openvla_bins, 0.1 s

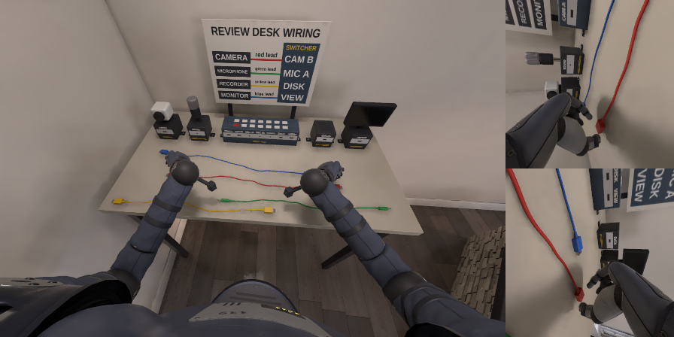R 296 54 655, 70 48 53, 8 -78 62, 18, tips 15 24 125, 15 70 126, 6 43 74, -10 40 66, -21 39 59. L -302 14 687, -70 39 60, -9 79 -61, 18, tips 15 -24 124, 15 -70 125, 6 -43 74, -10 -40 66, -21 -39 60. Camera 1428, 0 -62 -79

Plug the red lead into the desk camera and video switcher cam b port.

128 130 131 128 128 128 25 128 130 128 128 125 128 128 128 128 128 128 128 128 128 128 128 130 131 128 128 128 30 128 126 128 128 130 128 128 128 128 128 128 128 128 128 128
